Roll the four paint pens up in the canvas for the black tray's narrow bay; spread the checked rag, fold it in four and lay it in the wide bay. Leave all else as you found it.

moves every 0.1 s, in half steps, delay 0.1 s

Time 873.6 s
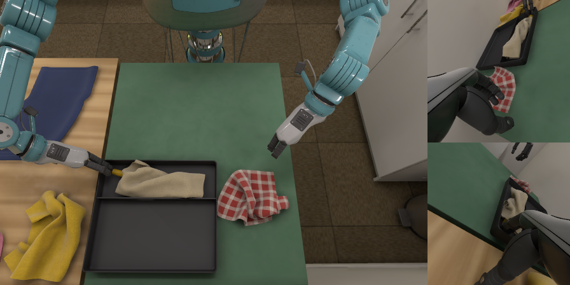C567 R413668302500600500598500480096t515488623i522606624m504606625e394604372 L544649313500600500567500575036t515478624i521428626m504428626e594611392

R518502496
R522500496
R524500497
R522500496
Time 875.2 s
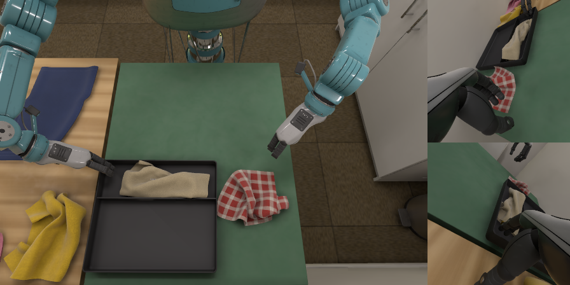C567 R415664301500600500598500480096t515488623i522606624m504606625e394604372 L544649313500600500567500575036t515478624i521428626m504428626e594611392

R500500500
hold
hold
hold
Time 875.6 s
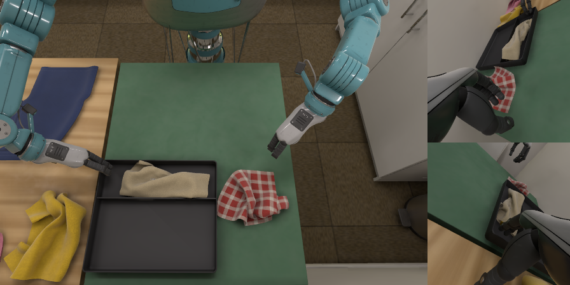C567 R414664301500600500598500479096t515488623i522606624m504606625e393604372 L544649313500600500567500575036t515478624i521428626m504428626e594611392

hold
hold
hold
hold
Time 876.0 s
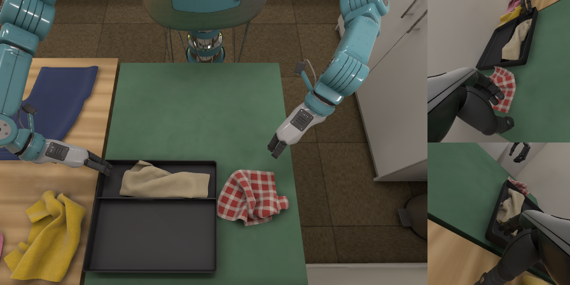C567 R414664302500600500598500480096t515488623i522606624m504606625e393604372 L544649313500600500567500575036t515478624i521428626m504428626e594611392

hold
hold
hold
hold
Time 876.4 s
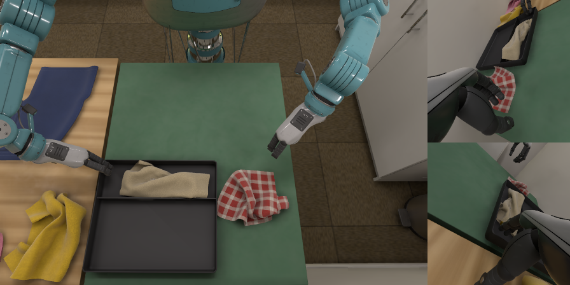C567 R414664301500600500598500480096t515488623i522606624m504606625e393604372 L544649313500600500567500575036t515478624i521428626m504428626e594611392

hold
hold
hold
hold
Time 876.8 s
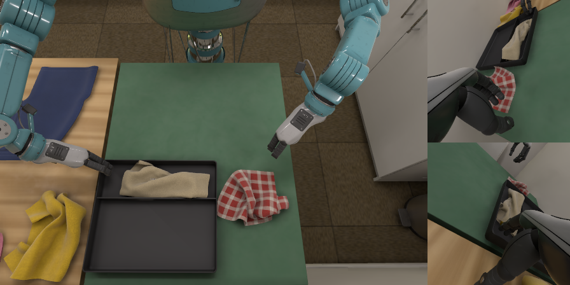C567 R414664302500600500598500480096t515488623i522606624m504606625e393604372 L544649313500600500567500575036t515478624i521428626m504428626e594611392

hold
hold
hold
hold
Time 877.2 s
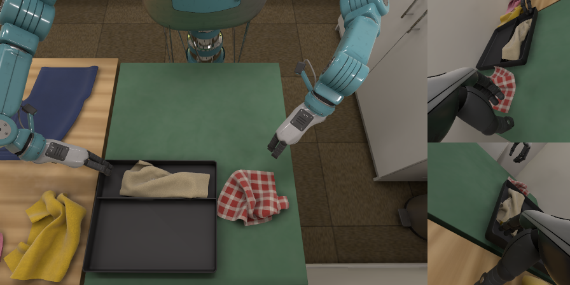C567 R414664302500600500598500480096t515488623i522606624m504606625e393604372 L544649313500600500567500575036t515478624i521428626m504428626e594611392

hold
hold
hold
hold
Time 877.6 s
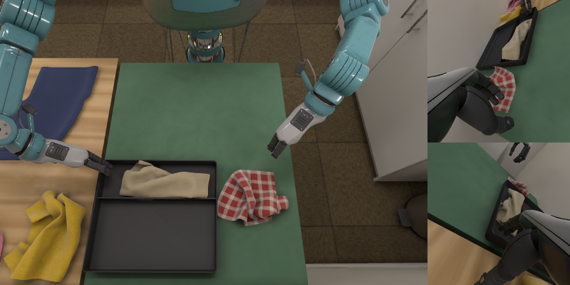C567 R414664302500600500598500480096t515488623i522606624m504606625e393604372 L544649313500600500567500575036t515478624i521428626m504428626e594611392

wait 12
R502480501 L495510484500502500500
R504458505500502500500t500508501i500494501m500497500 L488520462500504500500
R518440518500508500500t500514501i500489501m500491500e456492533 L480532442499506502500
R535436536500516500500t500516501i500485501m500488500e444494552 L478542430497508501500
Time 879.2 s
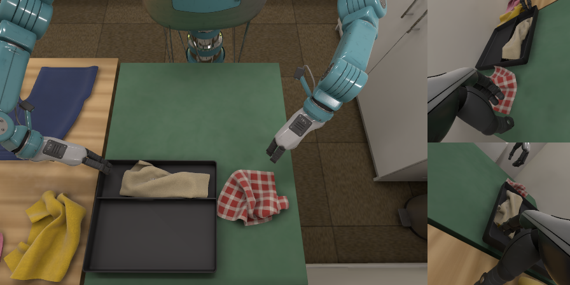C567 R415659302500600500598500479096t515489623i522604625m504606625e391603373 L542651309500600500568500574036t515478624i521428626m504428626e591611389

R552456556500524500500t500514500i500488500m500488500 L479556433497508501500
R564478567500528500500t500514500i500488500m500488500 L482564443497506501500
R571492571501530498500t500514500i500489500m500488500 L490558468497504501500
R573494572501530498500t500514500i500488500m500488500 L498544487
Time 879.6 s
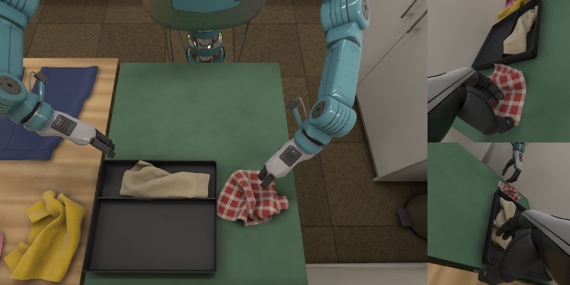C567 R425650313499600500593501463067t515508624i521588625m504592625e379603386 L538663295498600500572501570036t515478624i521428626m504428626e577609379

R573494572501530498500t500505500i500488500m500488500 L501530498
R571496571499532497500t500502500i500495500m500488500 L500520500
R571498571501532498500t500502500i500496500m500495500 L498510499
R568498569501530498500t500502500m500496500
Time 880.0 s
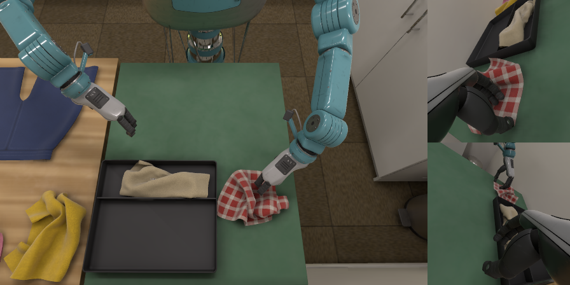C567 R440649328499600499582500443042t515518624i521574626m504577625e375604395 L538670294498600499572502569036t515479624i521428626m504428626e572609377

R557496555501524498500t500503500m500498500
R541498539501518498500i500496500
R521500520t500501500i500499500
R506500505t500504500i500497500m500499500
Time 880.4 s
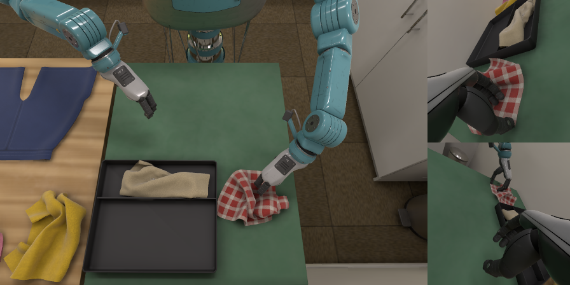C567 R453648341500600500570500429037t515521624i521572626m504573625e377610399 L538670294498600499572502569037t515480624i521428626m504428626e572609377

Rt500501500i500501500 Lt501498500
R501500498500500500500
Rt500499500i500502500
Rt500499500m500501500
Lt500497500
L501506503
L502502501t500496500i500503500m500503500
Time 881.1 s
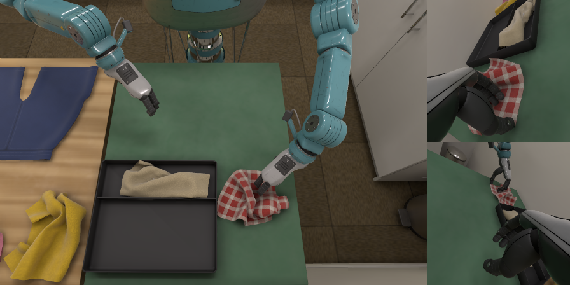C567 R453648341500600500569500428035t515522624i521572626m504572625e378611399 L538670294499600498572502569037t515480624i521428626m504428626e572609377

L498502499t501494499i500504499m500503499
L496502495t501485497i499511498m501506498
L493502496t502476493i499516496m501508497
L494502495t502477493i499515496m500508498
